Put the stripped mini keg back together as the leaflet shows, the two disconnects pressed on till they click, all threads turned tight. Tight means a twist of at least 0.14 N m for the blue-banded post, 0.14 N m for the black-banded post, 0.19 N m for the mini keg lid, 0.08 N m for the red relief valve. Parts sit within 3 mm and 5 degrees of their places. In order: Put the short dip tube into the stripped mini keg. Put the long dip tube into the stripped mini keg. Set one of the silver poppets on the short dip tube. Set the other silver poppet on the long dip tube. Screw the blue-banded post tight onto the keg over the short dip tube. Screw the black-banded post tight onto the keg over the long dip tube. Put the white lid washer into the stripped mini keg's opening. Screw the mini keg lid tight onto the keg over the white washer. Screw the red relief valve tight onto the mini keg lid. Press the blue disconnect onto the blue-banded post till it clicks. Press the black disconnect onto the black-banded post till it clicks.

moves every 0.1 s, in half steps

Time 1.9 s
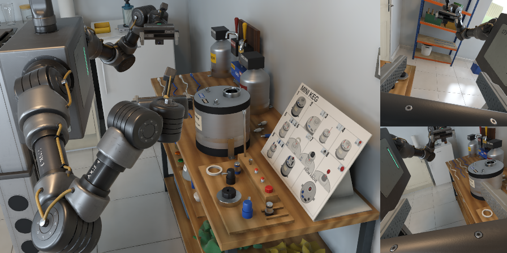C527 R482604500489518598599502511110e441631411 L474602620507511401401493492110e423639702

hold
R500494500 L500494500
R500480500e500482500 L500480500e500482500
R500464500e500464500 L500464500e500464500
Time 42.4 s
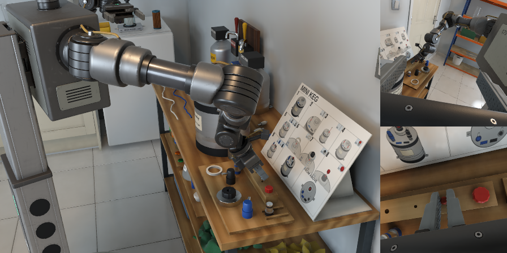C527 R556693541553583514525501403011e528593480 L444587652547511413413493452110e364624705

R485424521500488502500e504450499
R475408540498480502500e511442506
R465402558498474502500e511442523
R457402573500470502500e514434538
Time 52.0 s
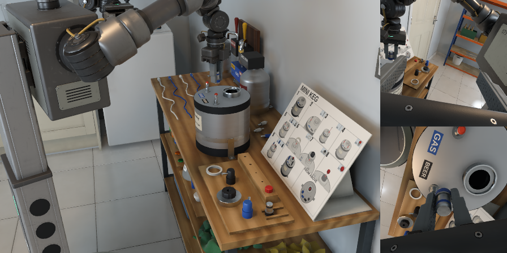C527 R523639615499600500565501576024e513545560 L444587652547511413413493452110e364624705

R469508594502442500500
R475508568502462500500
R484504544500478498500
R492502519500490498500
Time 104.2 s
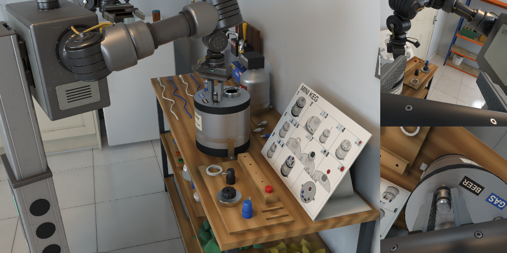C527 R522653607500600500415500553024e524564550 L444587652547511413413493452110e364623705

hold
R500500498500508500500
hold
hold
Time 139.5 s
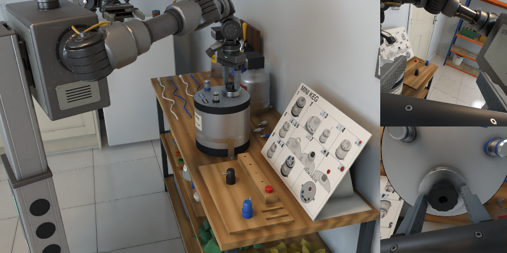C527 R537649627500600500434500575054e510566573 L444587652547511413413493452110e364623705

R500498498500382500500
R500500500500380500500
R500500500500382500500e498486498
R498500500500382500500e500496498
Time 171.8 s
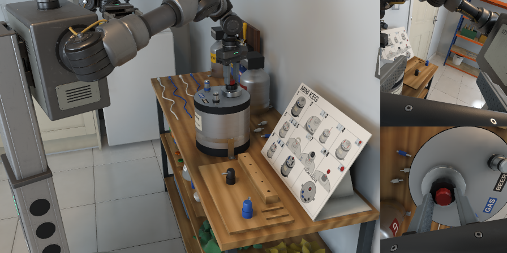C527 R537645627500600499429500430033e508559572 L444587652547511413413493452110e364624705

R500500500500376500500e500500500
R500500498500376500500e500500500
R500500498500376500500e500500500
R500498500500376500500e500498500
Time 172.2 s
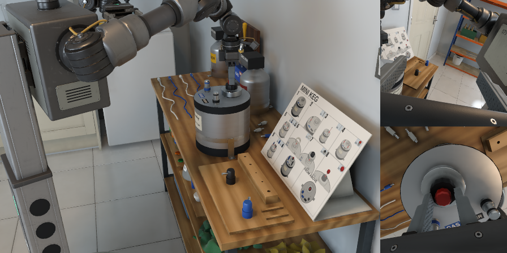C527 R537645627500600499510499401033e508558572 L444587652547511413413493452110e364624705

R500498500500376502500e500500498
R500500500500376502500e500502498
R500500500500376500500e500500498
R500500500502376500500e502500498
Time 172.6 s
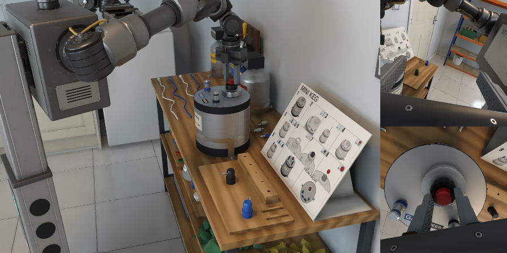C527 R537645627500600499584499446033e508558573 L444587652547511413413493452110e364624705

R500500500502376502500e503500497
R500500498500380502500e500498498
R500500500500400500500e497500503
R500500500500428500494
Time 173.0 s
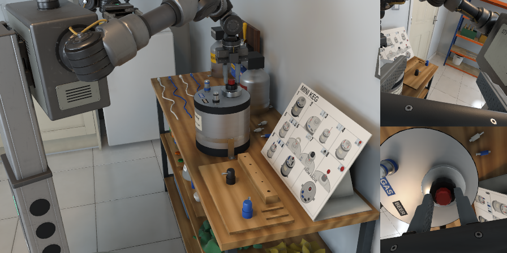C527 R537645627500600499598500521033e508558573 L444587652547511413413493452110e364624705

R500500500500460500500
R500498500
R498500500500498500494
R500500500500500500494
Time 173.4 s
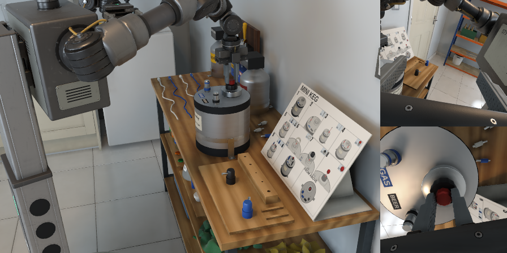C527 R537645627500600499595500532024e508557573 L444587652547511413413493452110e364624705

R500500500500500500494
hold
R500500498500500500494
R500500498500508500500
R500500500500550500500
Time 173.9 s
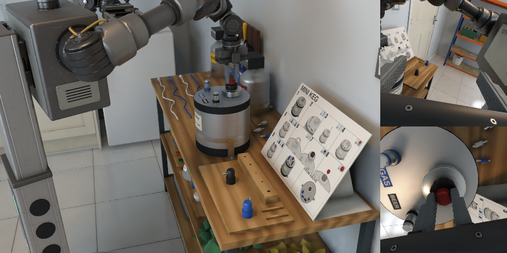C527 R537645627500600499595500531023e508558573 L444587652547511413413493452110e364624705

R500500500500596500500
R500500500500618500500
R500500500500620498500
R500500500500624498500e504512499
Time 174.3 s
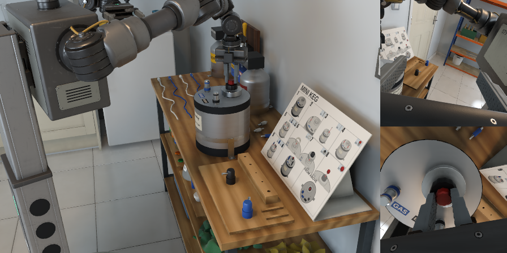C527 R537645627500600500590500456023e509563573 L444587652547511413413493452110e364624705

R500500500500622500500e500500500
R500500500498622500500e498498502
R500500500498622498500e498498502
R500500500498622500500e500498498
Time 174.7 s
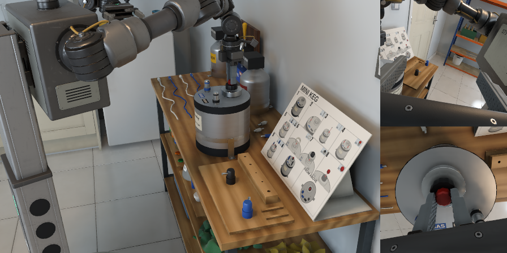C527 R537645627500600500522500402023e509563573 L444587652547511413413493452110e364624705

R500500500498622500500
R500500500498622500500e497502503
R500500500498624500500e498494500
R500500500498622500500
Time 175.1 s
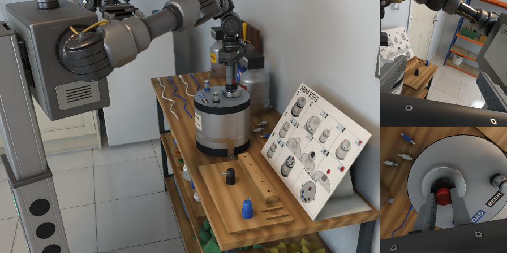C527 R537645627500600500438500421023e509562573 L444587652547511413413493452110e364624705

R500500500498622500500e500504500
R500500500500622500500e500494498
R500500500500622500500e500500500
R500500500498624500500e497504503
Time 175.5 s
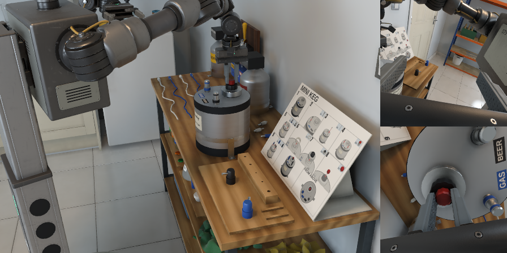C527 R537645627500600500401500487023e509563573 L444587652547511413413493452110e364624705

R500500500500624500500e500500500
R500500500500624500500e500500500
R500500500500620500500e500504502
R500500500498604500500
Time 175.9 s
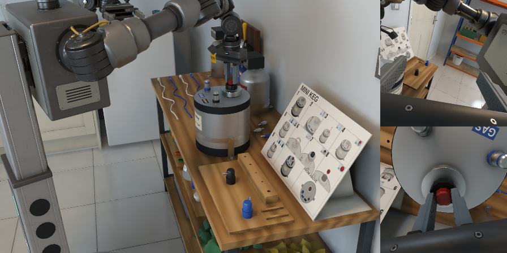C527 R537645627500600500434500575024e509563573 L444587652547511413413493452110e364624705

R500500500500584500500
R498500498500548500500
hold
R498500500500504500500
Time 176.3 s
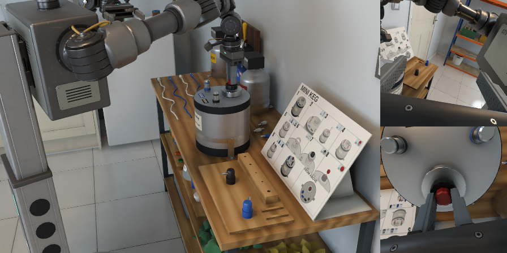C527 R537645627500600500467500594024e509565573 L444587652547511413413493452110e364624705

hold
hold
R500500500500502500513
hold
hold
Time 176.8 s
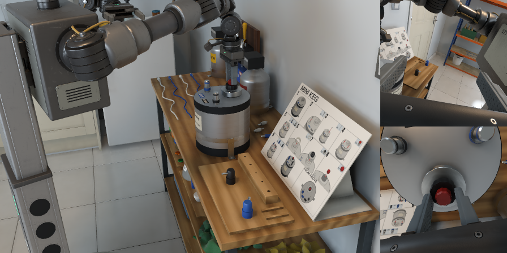C527 R537645627500600500467500595035e509565573 L444587652547511413413493452110e364624705

hold
R500498498
R500482498e498482498
R500464490500496500500e503460488
R498450461500478500500e528436447
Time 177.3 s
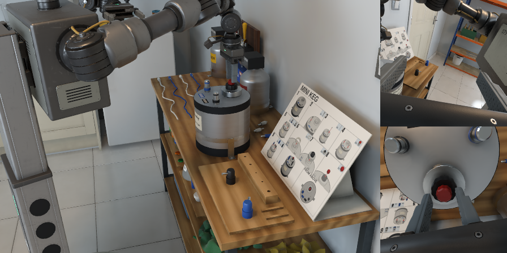C527 R537643626500600499468501595037e509562572 L444587652547511413413493452110e364624705

R498448424500456500500
R501462392502436502500
R503484374500422502507
R502508369500410502500
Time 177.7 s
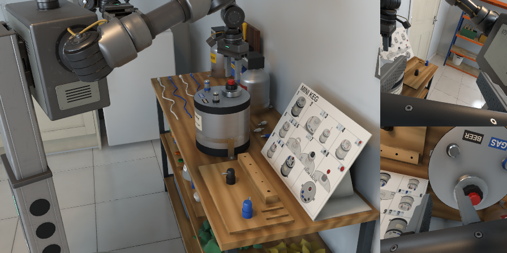C527 R537634610500600500437500578037e521549549 L444587652547511413413493452110e364624705

R499526373500402502500e539480378
R498540379500394502500e529488388
R500550379500388502500e523500395
R501556384500386502500
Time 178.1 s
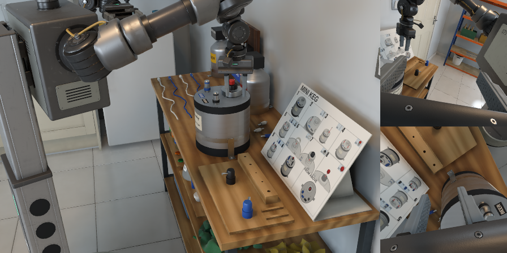C527 R537642580500600500400500506044e528547525 L444587652547511413413493452110e364624705

R503562384500382500500e520530400
R503566386500378500500e521554396
R502568390500380502500e517566397
R501568392500382502500e507566403
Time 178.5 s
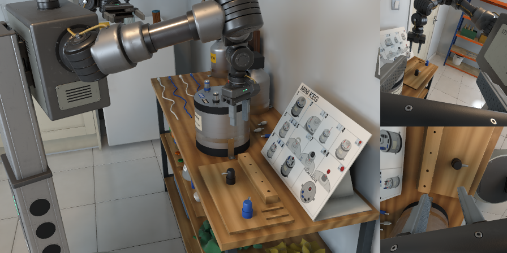C527 R538655557500600500431500428044e532557503 L444587652547511413413493452110e364624705

R501570392500384500500e498562399
R503572392500388500500e491566402
R503572394500392500500e483570400
R503574392500398500500e476562403
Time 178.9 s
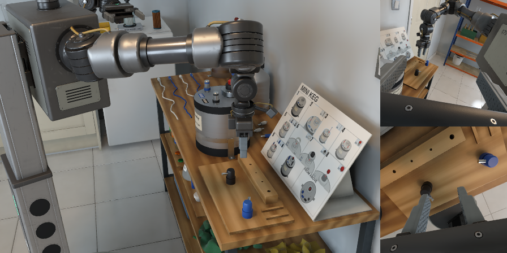C527 R538670534499600500506500400044e530571482 L444587652547511413413493452110e364624705

R502572396500408500500e471558410
R501568402500424500500
R501562412500438500500e466544431 Le502504498
R503546431500454498500
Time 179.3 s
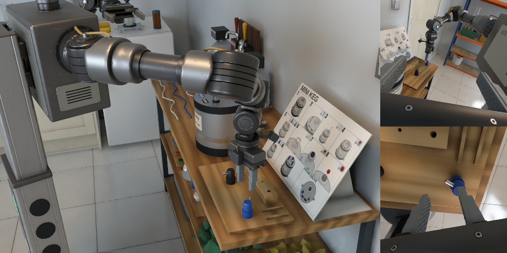C527 R538685513499600499559500419044e523582466 L444587652547511413413493452110e365624705

R500532455500472498500
R501516478500486500500
R501504496500496500500
hold
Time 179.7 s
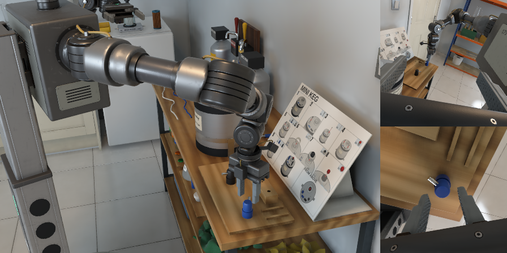C527 R539689507500600500569500428044e521584462 L444587652547511413413493452110e365624705

hold
R498518500
R498538500
R500548500
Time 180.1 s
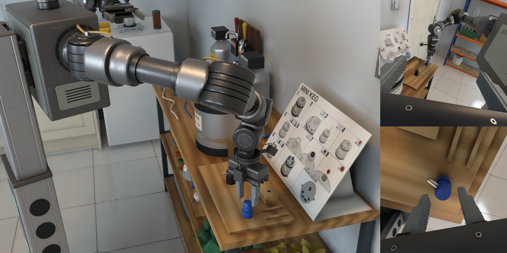C527 R538692507500600499569500427044e522586463 L444587652547511413413493452110e365624705

R500542502
R500526500
hold
hold
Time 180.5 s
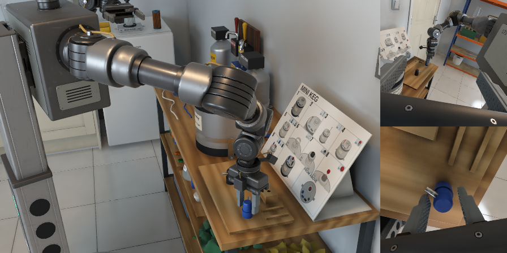C527 R538699507500600499569500427044e522589465 L444587652547511413413493452110e365624705

R500500500502500500460
R500500500502500500460
R500500500500500500460
hold
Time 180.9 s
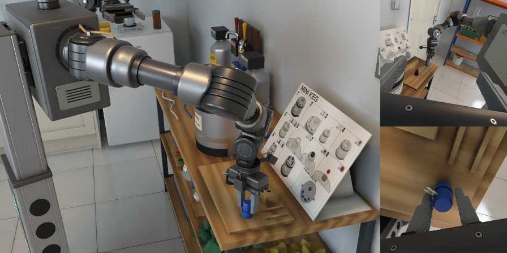C527 R538699507500600500569500427028e522589464 L444587652547511413413493452110e365624705

R500500500500500500472
hold
hold
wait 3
R500484502
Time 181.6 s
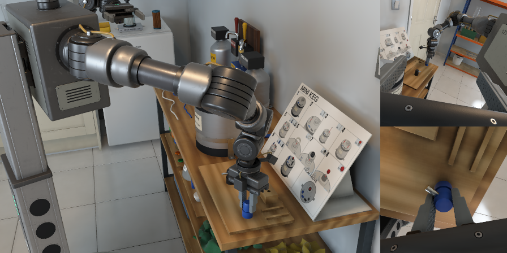C527 R538699507500600500569500427025e522589464 L444587652547511413413493452110e365624705

R499464506500502500500
R495440523500506500500
R491422543500512500500
R487412561498516500500e518458529
